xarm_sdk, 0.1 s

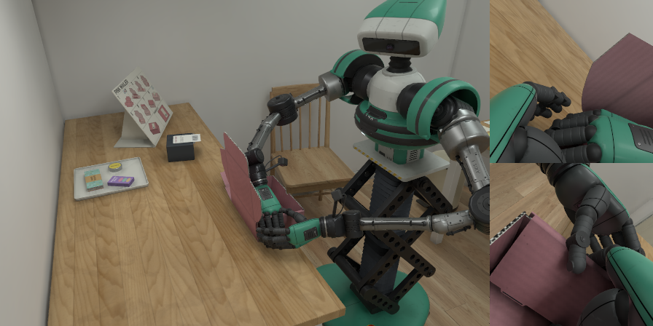R 508 99 869, 0 4 -100, -6 100 4, 43, tips 18 17 124, 21 76 125, 4 75 125, -13 75 122, -28 79 109. L 518 129 922, 43 -89 -14, -89 -45 12, 96, tips 15 6 124, 21 -106 124, 4 -107 125, -13 -107 122, -28 -104 102. Base. Camera 907 962 1605, -30 -83 -47, -93 36 -2
right.set_servo_cartesian([507.9, 99.4, 869.1, 177.6, -0.1, -176.6])
right.set_gripper_position(385)
right.move_thumb(17.7, 17.0, 124.5)
right.move_index(21.0, 75.6, 125.0)
right.move_middle(4.0, 75.4, 124.7)
right.move_ring(-12.9, 74.6, 121.5)
right.move_little(-27.8, 79.2, 109.3)
left.set_servo_cartesian([518.4, 129.3, 921.8, 138.3, -79.5, -21.8])
left.set_gripper_position(850)
left.move_thumb(14.8, 5.7, 123.6)
left.move_index(20.9, -105.6, 123.9)
left.move_middle(3.9, -106.8, 125.2)
left.move_ring(-12.9, -106.9, 122.0)
left.move_little(-28.5, -104.4, 102.0)
base.move(0.0, 0.0, 0.0)

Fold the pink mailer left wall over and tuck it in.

right.set_servo_cartesian([508.5, 100.3, 867.9, 177.5, -0.4, -176.7])
right.set_gripper_position(238)
right.move_thumb(15.7, 34.0, 121.5)
right.move_index(21.0, 67.9, 124.0)
right.move_middle(4.0, 73.1, 124.3)
right.move_ring(-11.9, 71.6, 121.6)
right.move_little(-27.6, 77.6, 109.6)
left.set_servo_cartesian([519.9, 135.0, 926.5, 140.0, -79.8, -23.5])
left.move_thumb(9.9, 7.3, 122.8)
left.move_index(21.0, -105.7, 123.9)
left.move_middle(3.8, -106.7, 125.2)
left.move_ring(-12.8, -106.7, 121.5)
left.move_little(-28.6, -104.4, 102.0)
base.move(0.1, 0.1, 0.0)
